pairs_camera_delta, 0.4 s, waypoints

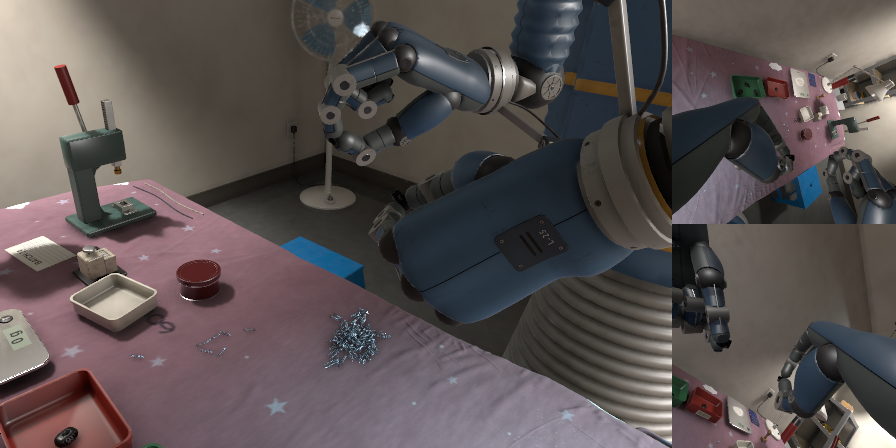R -8 -109 645, -82 55 13, -47 -52 -71, 0, tips 30 58 176, 33 88 178, 11 72 104, -19 68 93. L 76 -16 537, -16 -14 98, 76 -65 3, 0, tips 28 -59 197, 30 -89 200, 11 -72 101, -19 -69 90. Camera 530, 3 -89 -45

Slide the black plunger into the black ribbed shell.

R: position x=+30 y=+18 z=-42 rotation rx=-0.4 ry=-3.8 rz=+3.3 thumb thumb_x=+1 thumb_y=+3 thumb_z=-1 index index_x=+0 index_y=-2 index_z=-1 middle middle_x=+0 middle_y=+0 middle_z=+0 ring ring_x=+0 ring_y=-1 ring_z=+0 | L: position x=+0 y=+1 z=+1 rotation rx=-0.2 ry=-0.6 rz=-0.2 thumb thumb_x=+3 thumb_y=-20 thumb_z=-6 index index_x=+3 index_y=+21 index_z=-7 middle middle_x=+0 middle_y=+1 middle_z=+1 ring ring_x=+0 ring_y=+1 ring_z=+1
